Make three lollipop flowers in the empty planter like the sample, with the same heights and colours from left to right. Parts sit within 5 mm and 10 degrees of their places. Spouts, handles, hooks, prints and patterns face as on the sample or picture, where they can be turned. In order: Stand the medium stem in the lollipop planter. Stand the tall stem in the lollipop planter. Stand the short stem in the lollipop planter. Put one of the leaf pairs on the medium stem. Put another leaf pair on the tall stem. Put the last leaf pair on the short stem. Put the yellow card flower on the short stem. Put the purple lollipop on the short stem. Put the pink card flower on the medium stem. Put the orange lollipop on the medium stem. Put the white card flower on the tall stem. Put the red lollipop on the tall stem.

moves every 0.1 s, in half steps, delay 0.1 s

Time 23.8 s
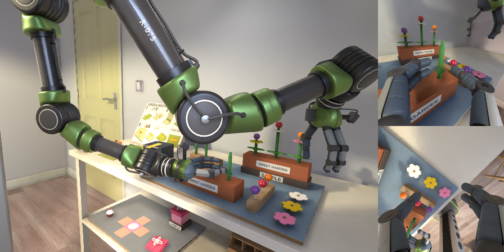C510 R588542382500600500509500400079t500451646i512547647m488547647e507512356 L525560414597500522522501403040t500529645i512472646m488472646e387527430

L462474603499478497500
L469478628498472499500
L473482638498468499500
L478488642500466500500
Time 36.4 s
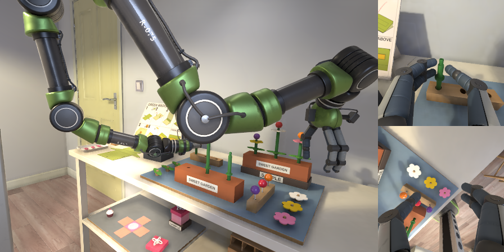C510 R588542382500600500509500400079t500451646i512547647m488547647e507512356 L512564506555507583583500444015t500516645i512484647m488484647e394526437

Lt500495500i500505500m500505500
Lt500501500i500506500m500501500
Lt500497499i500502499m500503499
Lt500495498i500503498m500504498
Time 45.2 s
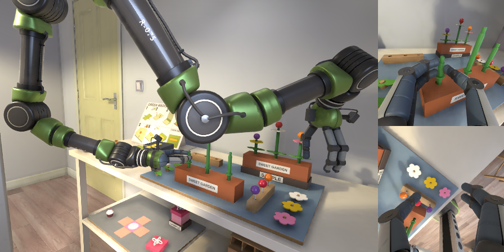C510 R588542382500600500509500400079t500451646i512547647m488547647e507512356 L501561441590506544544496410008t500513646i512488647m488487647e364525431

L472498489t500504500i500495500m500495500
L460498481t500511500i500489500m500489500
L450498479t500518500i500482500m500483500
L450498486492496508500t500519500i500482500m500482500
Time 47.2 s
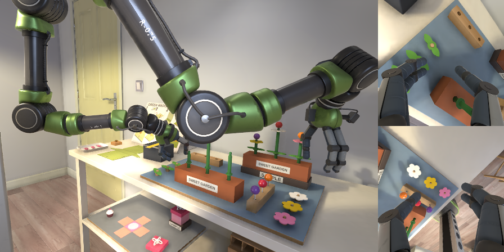C510 R588542382500600500509500400079t500451646i512547647m488547647e507512356 L491565462527584547595469501055t500536646i512465647m488464647e373526430

L506506539458446508500
L505506541459444509500
L504506543461442510500
L504508543461442510500
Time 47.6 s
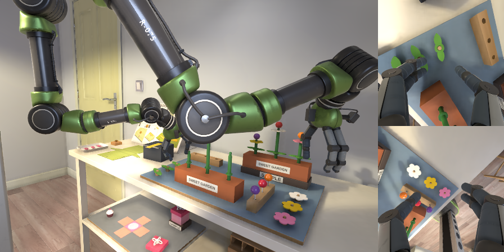C510 R588542382500600500509500400079t500451646i512547647m488547647e507512356 L492567468510595530590479538055t500536646i512465647m488464647e386527432

L505514541463442511500
L504516538467446512500
L503518529475456513500
L501516520482468512500
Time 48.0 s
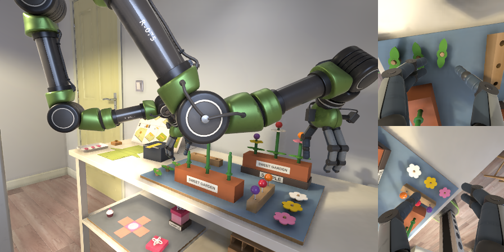C510 R588542383500600500509500400079t500451646i512547647m488547647e507512356 L493569473498599514577493564055t500536646i512465647m488464647e395526434

hold
hold
hold
hold
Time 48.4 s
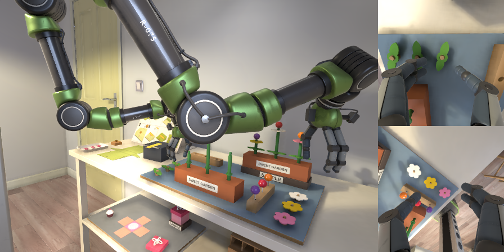C510 R588542383500600500509500400079t500451646i512547647m488547647e507512356 L493571475492599507570500572055t500536646i512465647m488464647e401524436

L498512499t500493500i500507500m500507500
L498526499500502500500t500488500i500512500m500512500
L496540498500504500500t500488500i500512500m500513500
L496544498t500487500i500512500m500513500
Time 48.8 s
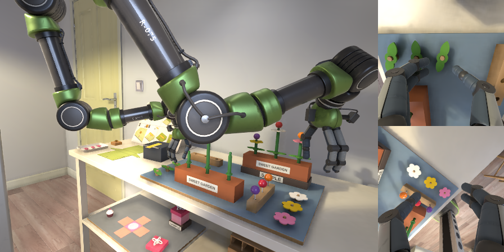C510 R588542382500600500509500400079t500451646i512547647m488547647e507512356 L493575475492599507570500571036t500527646i512474647m488474647e401524436

L496536498t500489500i500512500m500512500
L498526499t500496499i500503500m500504499
L498514499t500497500i500503500m500504500
Lt500497499i500502499m500503499
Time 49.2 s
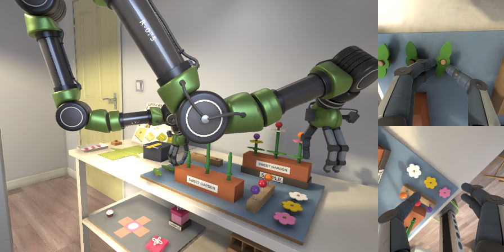C510 R588542382500600500509500400079t500451646i512547647m488547647e507512356 L493580475492599507571500571019t500518645i512482647m488483647e401525436

Lt500495499i500503499m500504499
hold
Lt500497499
Li500501500
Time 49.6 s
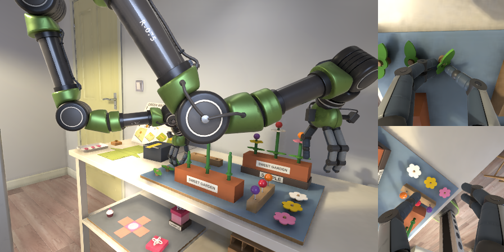C510 R588542382500600500509500400079t500451646i512547647m488547647e507512356 L493580475492599507571500571014t500516645i512485646m488484646e401525436

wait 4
L497496501
L497490501
L497482501
L497474501
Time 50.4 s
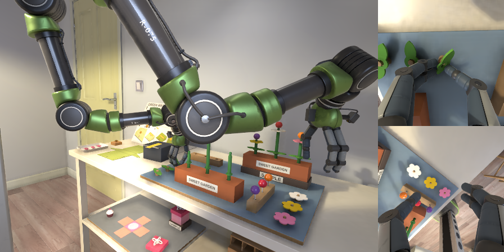C510 R588542383500600500509500400079t500451646i512547647m488547647e507512356 L493579475492599507571500571013t500515645i512485646m488485646e401525436

L498468499
L501460498t500499500i500501500m500501500
L513452495t500501500i500499500m500499500
L516460493500498500500t500499500i500501500m500501500
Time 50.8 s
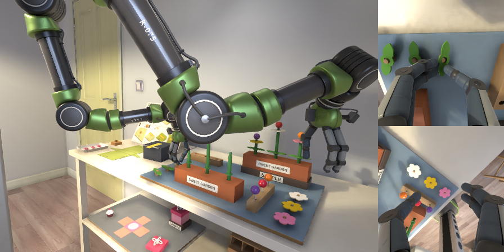C510 R588542383500600500509500400079t500451646i512547647m488547647e507512356 L493574475492599508571500571010t500514644i512486646m488487646e402524436

Lt500498500i500502500
Lm500502500
Lt500502501i500500501m500499501
Lt500505501i500497501m500497501
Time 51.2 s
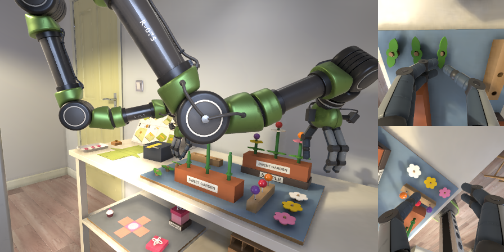C510 R588543382500600500509500400079t500451646i512547647m488547647e507512356 L495570474492599507570500571008t500512644i512487646m488487646e403524436

L491500505500498500500t500513501i500489501m500488501
L485502511500494500500t500512500i500489500
L478508517500490500500m500491500
L475514520501488498500
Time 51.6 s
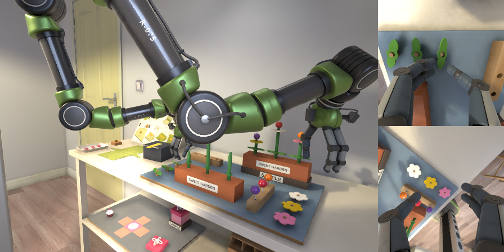C510 R588542382500600500509500400079t500451646i512547647m488547647e507512356 L494570475492599507569500572029t500524645i512478647m488478647e403524436

L478520517501490498500t500501500
L484526513
L491530507500496500500
L494534504
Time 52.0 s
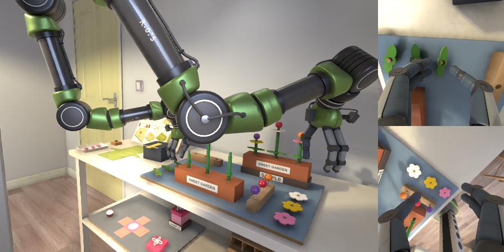C510 R588542383500600500509500400079t500451646i512547647m488547647e507512356 L491573477492599507565500576034t500526645i512475647m488475647e401525436

L497532501
L497528501
L498520499
L498514499
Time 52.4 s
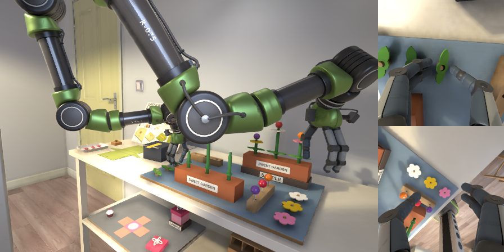C510 R588542382500600500509500400079t500451646i512547647m488547647e507512356 L491579478492599507564500576034t500526645i512475647m488475647e401525436

L498508499
hold
hold
L497500501
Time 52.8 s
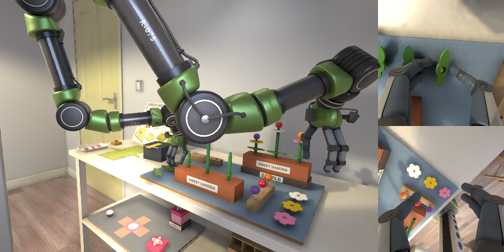C510 R588542382500600500509500400079t500451646i512547647m488547647e507512356 L491581478492599507564500576034t500526645i512475647m488475647e401525436

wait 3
L494498498
L495498496
L493498495
L493498495
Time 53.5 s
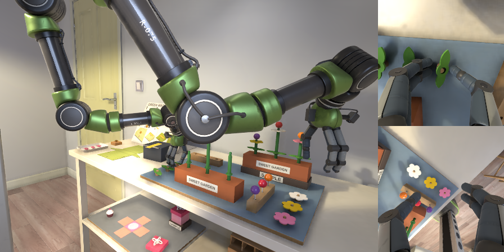C510 R588542383500600500509500400079t500451646i512547647m488547647e507512356 L490581478492599507564500576034t500526645i512475647m488475647e400525436

L493498495
L495498496
hold
hold
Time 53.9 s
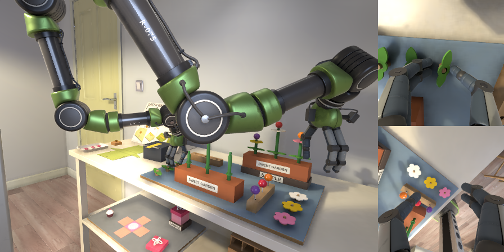C510 R588542382500600500509500400079t500451646i512547647m488547647e507512356 L490581477492599507564500576034t500526645i512475647m488475647e400525436

L501498503
L502498505
hold
hold
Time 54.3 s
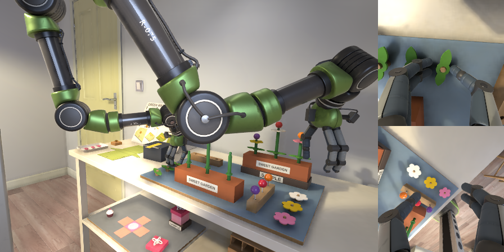C510 R588542382500600500509500400079t500451646i512547647m488547647e507512356 L490581477492599507564500576034t500526645i512475647m488475647e400525436

hold
hold
L504498495499500497500
L508496490497500497500
L512496487495500496500
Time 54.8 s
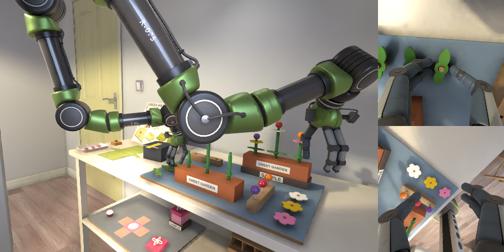C510 R588542382500600500509500400079t500451646i512547647m488547647e507512356 L491581477493600506564500576034t500526645i512475647m488475647e400525436

L510496487
L506496492497500497500
L502498494
hold
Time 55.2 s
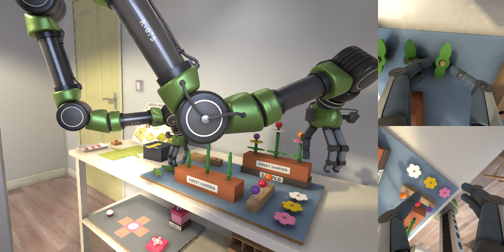C510 R588542382500600500509500400079t500451646i512547647m488547647e507512356 L493580475494600505564500576034t500526645i512475647m488475647e401525436

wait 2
Lt500492500i500508500m500509500
Lt500499500i500501500m500502500
Lt500496499i500504499m500504499
Lt500496500i500505500m500506500
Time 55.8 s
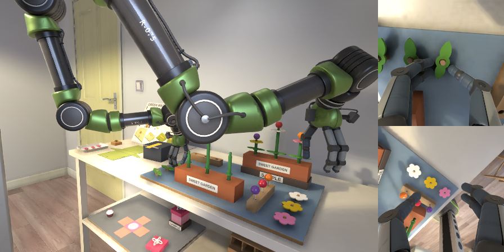C510 R588542382500600500509500400079t500451646i512547647m488547647e507512356 L493580475494600504564500576027t500523645i512478647m488479647e401525436

Lt500496500i500505500m500505500
Lt500497500i500504500m500505500
Lt500496500i500504500
Lt500498499i500502499
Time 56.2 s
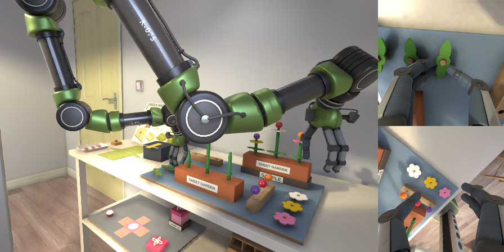C510 R588542383500600500509500400079t500451646i512547647m488547647e507512356 L493580475494600504564500576019t500519645i512483646m488484647e401525436

Lt500497499i500502499m500503499
Lt500498499
Lt500497499i500503499m500504498
Lm500504499
